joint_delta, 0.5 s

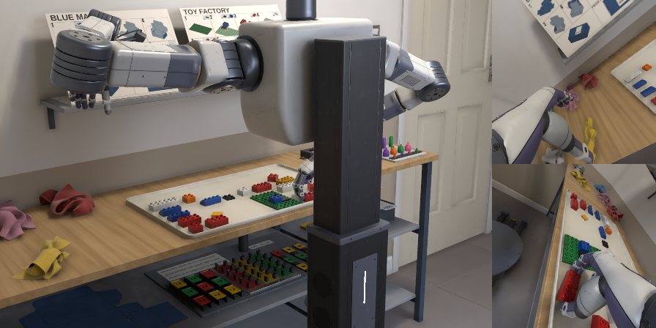R joints 6 73 -46 106 98 -34 -65, 355 -311 25, 0 0 -100, 36 93 0, 59, tips 15 8 124, 24 82 125, 7 82 125, -10 40 66, -21 39 59. L joints 67 106 -51 137 85 -66 37, 380 380 397, 0 0 -100, -100 0 0, 96, tips 15 12 123, 21 -106 124, 4 -106 125, -13 -107 122, -28 -104 102. Torso joints 785. Base. Camera -1052 956 658, 78 -56 -27, -59 -81 -3

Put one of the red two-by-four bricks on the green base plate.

R559496506573450410555483t503544489i498477496m499478494r500500494l500500495 L500499500499500500499500 B500500500
